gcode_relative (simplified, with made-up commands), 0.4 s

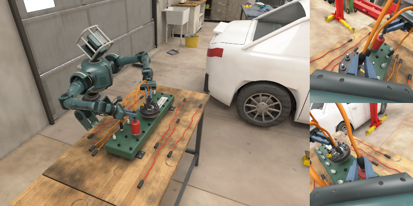R 600 -412 248, 56 67 -49, 77 -64 0, 18. L 593 -188 237, 43 -75 -51, -87 -50 1, 17. Base. Camera 1177 -1332 990, -36 77 -53, 91 42 -2

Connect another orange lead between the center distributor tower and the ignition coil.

T1 G91 G1 X0.1 Y0.0 Z-26.2 A0.0 B0.0 C0.0 S0.0
T2 G91 G1 X0.4 Y-0.3 Z-18.8 A0.0 B0.0 C0.0 S0.5
